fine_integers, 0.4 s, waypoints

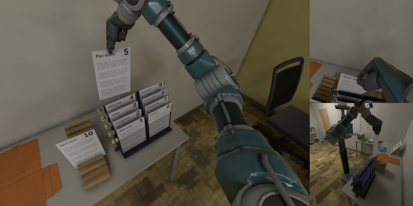R 647 -173 552, 7 36 -93, 99 -11 3, 0, tips 15 40 124, 17 50 125, 7 45 63, -10 42 56, -22 41 51. Base. Camera 125 -47 768, 62 -37 -69, -52 -86 0
64652,-17264,55226,-21373,-19288,-4374,0,1491,3960,12402,1722,5032,12536,659,4454,6283,-979,4224,5614,-2164,4145,5125,0,0,0

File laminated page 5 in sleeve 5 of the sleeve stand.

64704,-17101,52108,-21640,-19354,-4385,50,1593,5018,12053,1876,3904,12080,661,4461,6282,-988,4243,5579,-2127,4146,5130,-2,14,0
